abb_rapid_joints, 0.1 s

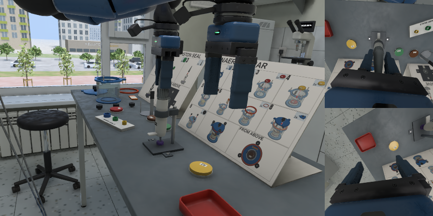R joints 11 34 73 0 -107 -11, 617 -318 216, 0 0 -100, 0 100 0, 94. L joints -32 37 64 0 -101 36, 561 -85 196, 0 0 -100, -7 100 0, 35. Torso joints 801. Base. Camera 402 -701 304, 24 93 -27, 97 -24 5
T_ROB_R: MoveAbsJ [10.8,33.5,73.3,0.0,-106.8,-10.8], vmax, fine, tool0;
T_ROB_R: g_MoveTo 94.0;
T_ROB_L: MoveAbsJ [-32.1,37.0,63.6,-0.1,-100.6,36.1], vmax, fine, tool0;
T_ROB_L: g_MoveTo 34.9;
Set_torso [800.9];
Set_base [0.0,0.0,0.0];

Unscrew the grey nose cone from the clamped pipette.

T_ROB_L: MoveAbsJ [-32.1,37.1,63.6,-0.1,-100.6,9.6], vmax, fine, tool0;
Set_base [-0.1,-0.1,0.0];
